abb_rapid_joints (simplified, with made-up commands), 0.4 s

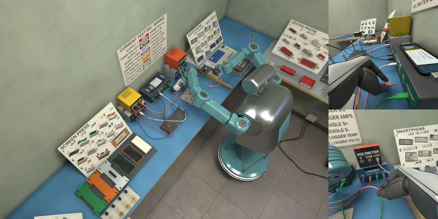R joints 120 35 -93 119 -139 72 -39, 630 -30 99, 36 65 -67, 87 -49 0, 0, tips 16 41 125, 17 51 125, 6 45 63. L joints 123 8 -111 59 -113 103 -15, 739 209 42, 54 17 -83, 30 -95 0, 0, tips 7 -33 124, 17 -52 126, 6 -45 63. Torso joints 91. Base. Camera 76 1067 1474, 35 -40 -85, -77 -64 -1
T_ROB_R: MoveAbsJ [120.0,34.6,-93.0,119.4,-138.5,71.6,-38.5], v10, fine, tool0;
T_ROB_R: g_MoveTo 0.0;
T_ROB_R: Set_thumb [15.7,41.2,124.9];
T_ROB_R: Set_index [16.6,51.4,125.5];
T_ROB_R: Set_middle [6.2,44.9,63.1];
T_ROB_L: MoveAbsJ [122.6,7.9,-111.4,58.9,-112.8,102.9,-14.9], v10, fine, tool0;
T_ROB_L: g_MoveTo 0.2;
T_ROB_L: Set_thumb [7.0,-33.1,124.1];
T_ROB_L: Set_index [16.7,-51.5,125.7];
T_ROB_L: Set_middle [6.3,-45.2,62.9];
Set_torso [90.6];
Set_base [0.0,0.0,0.0];

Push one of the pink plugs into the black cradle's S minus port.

T_ROB_R: Set_thumb [16.0,54.0,120.0];
T_ROB_R: Set_index [18.3,38.3,120.3];
T_ROB_R: Set_middle [6.2,44.9,63.0];
T_ROB_L: Set_thumb [12.7,-43.6,121.8];
T_ROB_L: Set_index [18.6,-43.0,122.5];
T_ROB_L: Set_middle [6.3,-45.2,62.8];
Set_base [0.0,0.1,0.0];
